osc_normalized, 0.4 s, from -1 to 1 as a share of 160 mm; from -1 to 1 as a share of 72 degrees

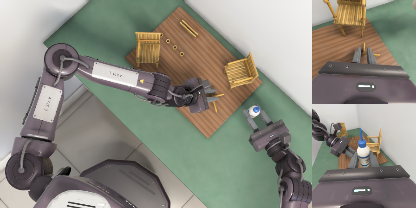R 582 -203 153, 48 83 -28, 87 -50 -1, 31. L 589 -74 41, 53 -49 -69, -68 -73 0, 18. Base. Camera 234 -62 1330, 17 10 -98, 55 -84 0

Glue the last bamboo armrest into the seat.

[0.000, 0.000, 0.000, 0.000, 0.000, 0.000, 0.50, 0.082, -0.075, -0.101, 0.000, 0.000, 0.000, 0.68, 0.000, 0.000, 0.000]
